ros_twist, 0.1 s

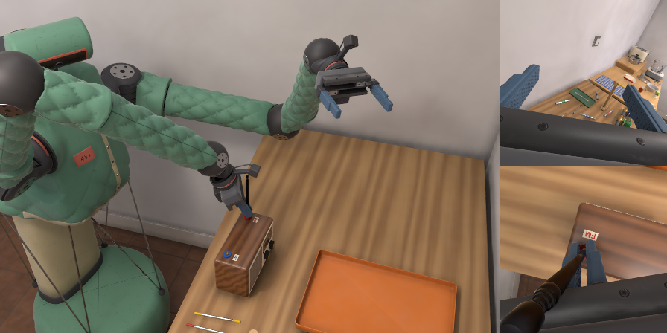R 676 8 144, 36 25 -90, 58 -82 0, 8. L 936 35 536, 72 -69 -7, -68 -73 7, 110. Base. Camera 1190 -928 1171, -37 68 -63, 88 47 0

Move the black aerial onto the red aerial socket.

right_twist: {linear: {x: 0.000, y: -0.005, z: -0.002}, angular: {x: 0.01, y: 0.00, z: -1.27}}
right_gripper: {position: 0.000}
left_twist: {linear: {x: 0.004, y: -0.007, z: -0.002}, angular: {x: 0.00, y: 0.00, z: 0.00}}
left_gripper: {position: 0.110}
cmd_vel: {linear: {x: 0.000, y: 0.000}, angular: {z: 0.00}}
